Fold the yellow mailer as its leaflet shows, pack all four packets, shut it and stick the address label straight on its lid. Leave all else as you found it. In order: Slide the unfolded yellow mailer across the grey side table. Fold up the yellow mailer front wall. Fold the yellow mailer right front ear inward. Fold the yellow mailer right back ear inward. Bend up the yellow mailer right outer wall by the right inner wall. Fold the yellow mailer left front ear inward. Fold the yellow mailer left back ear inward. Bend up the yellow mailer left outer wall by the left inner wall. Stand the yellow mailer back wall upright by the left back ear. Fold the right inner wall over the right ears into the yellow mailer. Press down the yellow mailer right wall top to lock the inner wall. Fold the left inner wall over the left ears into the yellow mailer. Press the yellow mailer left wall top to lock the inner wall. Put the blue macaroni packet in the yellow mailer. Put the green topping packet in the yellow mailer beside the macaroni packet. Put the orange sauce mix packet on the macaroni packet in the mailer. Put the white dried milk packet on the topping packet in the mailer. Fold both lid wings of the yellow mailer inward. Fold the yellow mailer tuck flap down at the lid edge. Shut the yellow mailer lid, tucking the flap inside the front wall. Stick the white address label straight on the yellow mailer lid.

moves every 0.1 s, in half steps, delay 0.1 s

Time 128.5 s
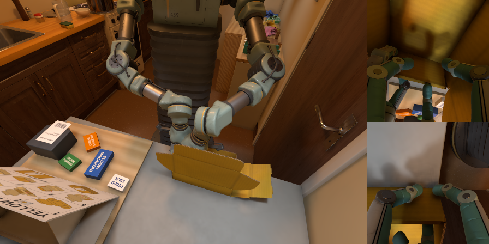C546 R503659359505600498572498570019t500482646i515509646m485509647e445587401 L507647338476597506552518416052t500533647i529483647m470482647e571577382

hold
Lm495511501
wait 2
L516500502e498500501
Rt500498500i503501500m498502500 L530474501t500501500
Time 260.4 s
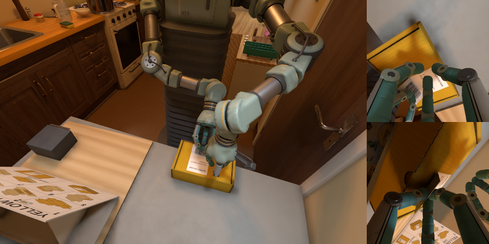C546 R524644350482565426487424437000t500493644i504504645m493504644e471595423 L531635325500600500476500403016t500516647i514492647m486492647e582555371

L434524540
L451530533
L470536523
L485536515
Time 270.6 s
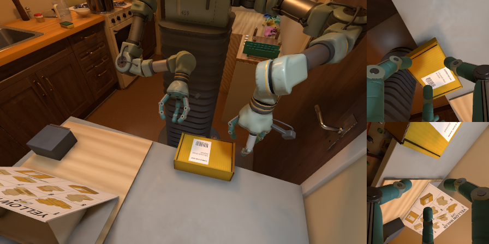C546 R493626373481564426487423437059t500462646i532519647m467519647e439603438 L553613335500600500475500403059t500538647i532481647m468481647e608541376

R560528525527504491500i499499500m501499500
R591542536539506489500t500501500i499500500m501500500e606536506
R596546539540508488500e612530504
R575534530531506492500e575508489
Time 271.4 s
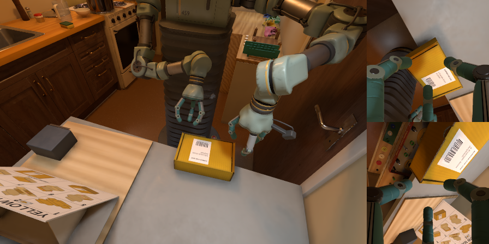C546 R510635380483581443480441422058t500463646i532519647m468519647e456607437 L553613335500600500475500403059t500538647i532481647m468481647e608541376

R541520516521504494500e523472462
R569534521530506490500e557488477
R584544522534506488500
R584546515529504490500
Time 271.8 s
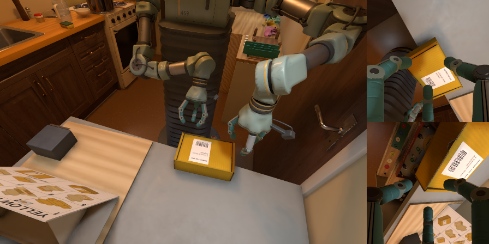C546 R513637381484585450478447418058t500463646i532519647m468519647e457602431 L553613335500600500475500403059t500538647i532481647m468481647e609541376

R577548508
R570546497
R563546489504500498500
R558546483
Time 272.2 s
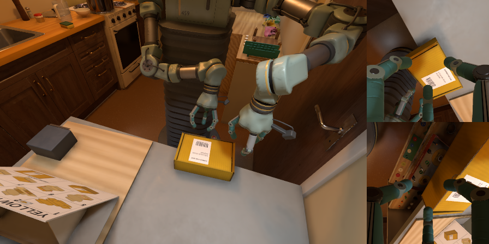C546 R527646383487591461474459413058t500463646i532519647m468519647e468602430 L553613335500600500475500403059t500538647i532481647m468481647e609541376

R554544478
R541538473
R522528469499500498500
R505518464
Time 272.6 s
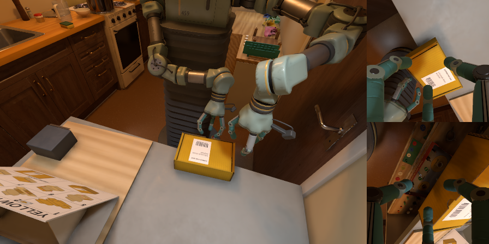C546 R535653379487591462474459412058t500463646i532519647m468519647e477600429 L553613335500600500475500403059t500538647i532481647m468481647e608541376

R492508460e504474477
R485502459
R483500457
R481498454
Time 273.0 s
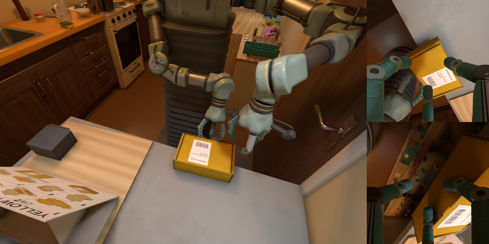C546 R535655373487591461474459412058t500463646i532518647m468519647e479597426 L553613335500600500475500403059t500538647i532481647m468481647e608540376

R481498454i499500500
R481496454 L490504506t500498500i498501500m502501500
R481496454 L470514512500502500500t500493498i492505498m509505498
R481496454 L451524518500504500500t500495500i496502500m504502500
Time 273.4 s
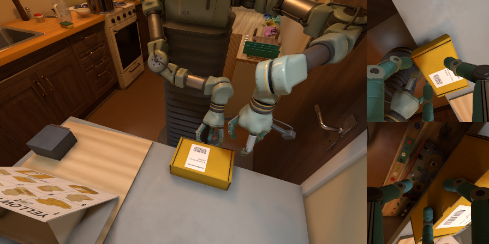C546 R532655366487591461474459412057t500463646i531518647m468518647e479594423 L552614335500600500475500403057t500537647i532482646m469482647e608541376

R481496454m501500500 L437532521500506500500t500499500i499501500
R487490473 L433534521498506501500t500493499i492505498m508505498
R496480506 L431536522498506501500t500497500i498501500m502501500
R489464537e468508500 L434536523498506501500t500496501i497501501m503502501
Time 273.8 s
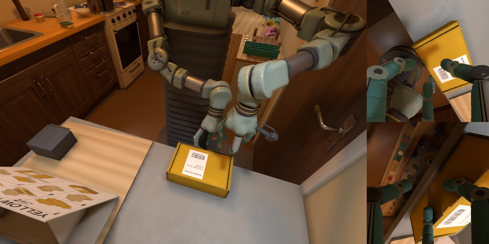C546 R530655359487591461474459412056t500463646i531518647m469518647e479591421 L544619338500600500473500404042t500530646i525486645m476486645e603544374

R466448559e437516504 L434536525500506500500t500497501i498501501m502501501
R436436565 L434538525500506500500t500496501
R409428568 L434542523500506500500t500495500i496502500m504502500
R391422566m499500500 L436546522t500494500i496502500m504502500
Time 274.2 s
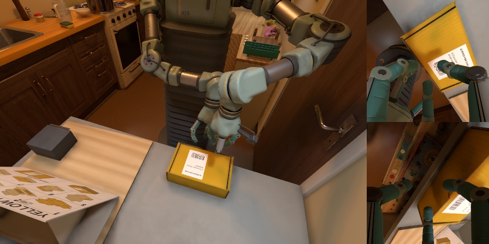C546 R525648367488591461474459412056t500463646i531518647m469518647e472593422 L534625341500600500470500405036t500526647i522487646m478487646e596548372

R383420567 L440552522t500494499m504502500
R380418566e381500521 L442556522t500494500i496502500m504503500
R380418566e381488516 L444560523t500495500i496502500m504503500
R398430557e399480511 L454552519t500496500i496502500m504502500
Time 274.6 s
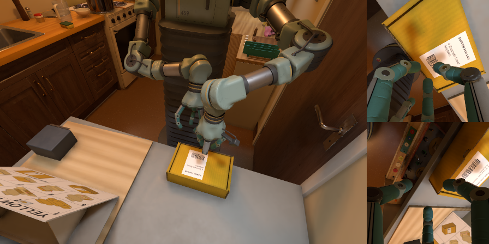C546 R508637376488591461474459412057t500463646i531518647m468518647e454596425 L525633343500600500468500405024t500518647i518489646m482490647e588553371

R430452540 L469536515i496502500m504502500
Lt500498499i498502499m503501499
Lt500494498i494504497m507504497
Lt500499500i499501500m501501500
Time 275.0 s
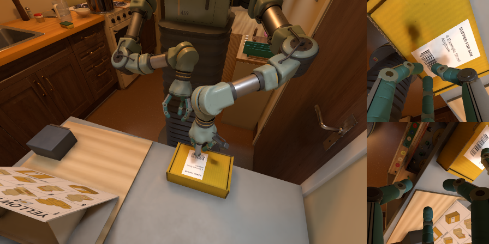C546 R497630382488591461474459413057t500463646i531518647m468518647e441594427 L520639345500600500468500405016t500515646i514492646m487492646e582558372

Lt500497499i496502499m504502498
L499496503t500503501i501499502m497499502
L498504505
L499516507500496500500
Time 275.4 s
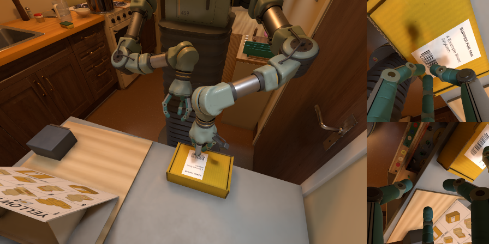C546 R497629382487591461474459412057t500463646i531518647m468518647e441593426 L520639345500600500468500405010t500512645i512493645m489494645e582558372

L499528507500494500500
L500532506
L500530504
L500526504
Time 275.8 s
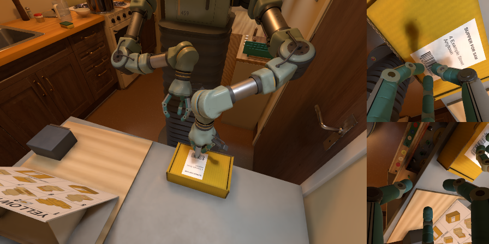C546 R497630382487591461474459412057t500463646i531518647m468518647e441593426 L520643346500600500471500404014t500515646i513492647m487493647e582560372

L500520504
hold
hold
hold
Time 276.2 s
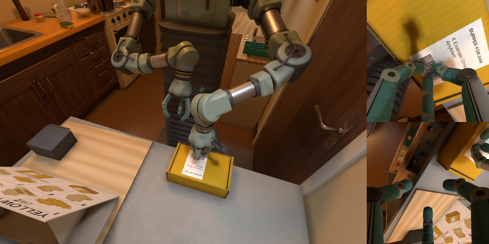C546 R497629382487591461474459412057t500463646i531518647m468518647e441593426 L520646346499600500471500404014t500515646i513492647m487493647e581563373

Lt500501501m500499500
Li501500500
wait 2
L502492504t500502501
L502480504
L500468504t500503501
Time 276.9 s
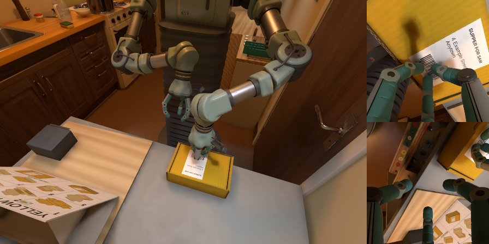C546 R497630382487591461474459412057t500463646i531518647m468518647e441593426 L520646346499600500471500404015t500515646i514492646m487492647e581563373

L499456503t500504500i503498500m497499500
L499446503t500503500
L502438504t500503500i503498500m496498500
L507436501t500503500i503498500m496498500
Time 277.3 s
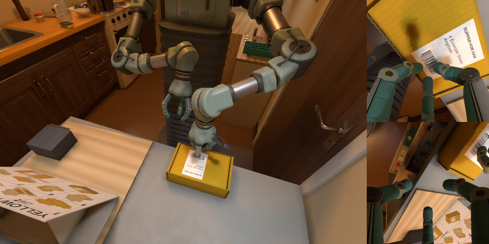C546 R497630382487591461474459412057t500463646i531518647m468518647e441593426 L520641346499600500471500404020t500519647i515491646m485491647e582560372

L519436499t500503500i503498500
L539442495t500505500i505497500m495497500
L557450492t500503500i503498500m497498500
L574456491t500506500i505497500m495497500
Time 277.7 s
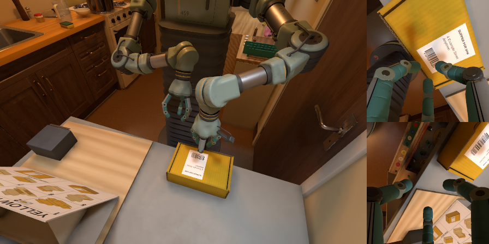C546 R497630382487591461474459412057t500463646i531518647m468518647e441593426 L523631345499600500471500404030t500523647i520488646m480489647e586554371

L586460489t500503500i503498500m497498500
L592462488t500506500i506497500m494497500
L596464487t500503500i503498500m497498500
L596464487t500507500i506497500m494496500
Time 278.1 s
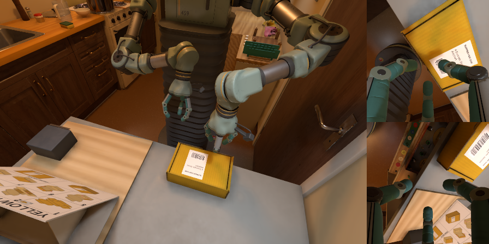C546 R497630382487591461474459412057t500463646i531518647m468518647e441593426 L534626343499600500471500404039t500528647i524486646m476486647e596549373

L597466488t500503500i503498500m497498500
L596466487t500507500i506496500m494496500
L592466488
L568474492
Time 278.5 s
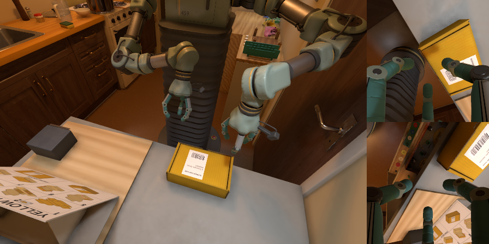C546 R497630382487591461474459412057t500463646i531518647m468518647e441593427 L549621341499600500471500404052t500534647i529483647m471483647e608545377

hold
L515490500499500498500i501500500m499500500
hold
hold
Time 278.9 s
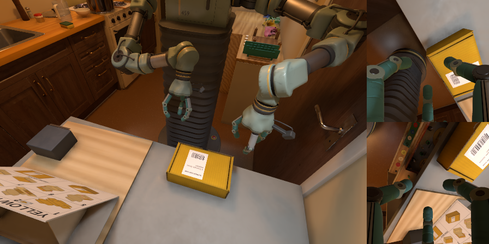C546 R497630382487591461474459412057t500463646i531518647m468518647e441593427 L558618340500600500471500404059t500538647i532481647m468481647e614543379

hold
hold
hold
hold
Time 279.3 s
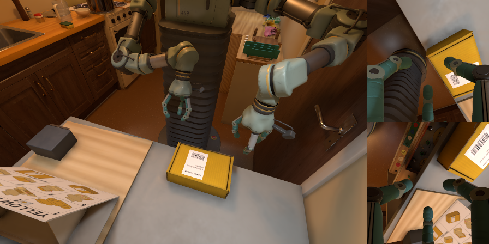C546 R497630382487591461474459412057t500463646i531518647m468518647e441593427 L558618340500600500471500404059t500538647i533481647m468481647e614543379

hold
hold
hold
hold
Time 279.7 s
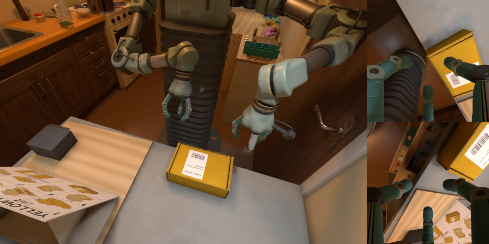C546 R497630382487591461474459412057t500463646i531518647m468518647e441593427 L558618340500600500471500404059t500538647i533481647m468481647e614543379

done
